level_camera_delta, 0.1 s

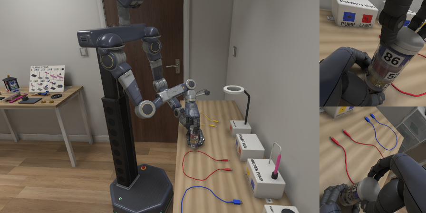R 168 592 978, 0 100 0, 5 0 -100, 44, tips 14 15 124, 24 74 125, 7 75 126, -10 43 56, -22 42 51. L 168 709 982, -21 58 -78, -96 0 26, 43, tips 15 -17 124, 24 -74 125, 7 -75 126, -10 -43 56, -22 -42 51. Base. Camera 729, -2 42 91, 100 5 0

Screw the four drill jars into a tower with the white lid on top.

R501500499500497500503t500498500i500502500m500502500r500500500l500500500 L501502501500500500485t502469492i498518496m499516495r500500500l501500500 B500500500
